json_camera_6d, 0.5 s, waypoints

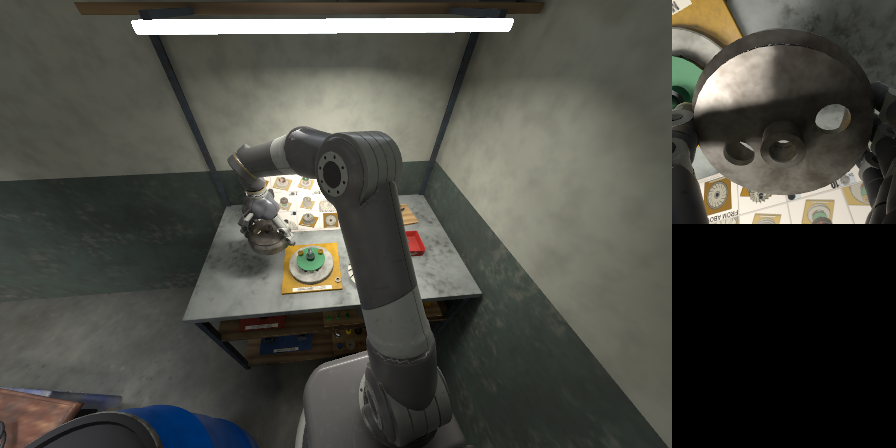R -238 33 803, -1 70 71, -93 -27 26, 146, tips 0 -87 178, 30 77 178, 0 82 178, -30 77 178. Camera 752, 0 -71 -71
{"arm": {"position": [-0.238, 0.033, 0.803], "rotation": [-0.372, 0.658, -0.655, -0.928, -0.269, 0.257], "gripper": 0.146, "thumb": [0.000, -0.087, 0.178], "index": [0.030, 0.077, 0.178], "middle": [0.000, 0.082, 0.178], "ring": [-0.030, 0.077, 0.178]}}

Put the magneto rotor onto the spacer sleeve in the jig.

{"arm": {"position": [-0.112, 0.044, 0.770], "rotation": [-0.374, 0.655, -0.657, -0.927, -0.266, 0.263], "gripper": 0.131, "thumb": [0.000, -0.052, 0.185], "index": [0.030, 0.054, 0.181], "middle": [0.000, 0.059, 0.182], "ring": [-0.030, 0.053, 0.181]}}
